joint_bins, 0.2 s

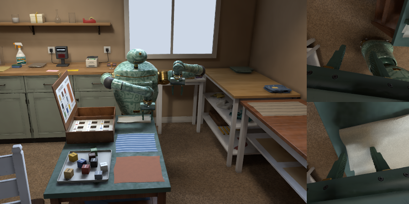R joints 120 -2 -104 87 -106 92 -121, 492 72 16, 0 -2 -100, 0 -100 2, 55. L joints 148 68 -102 122 162 -129 92, 433 305 191, -1 0 -100, -17 -98 0, 56. Torso joints 143. Base. Camera 2429 -72 834, -94 9 -33, 9 100 1

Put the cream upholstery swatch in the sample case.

127 128 128 128 128 128 128 129 128 128 128 128 128 128 128 129 128 128 128 128
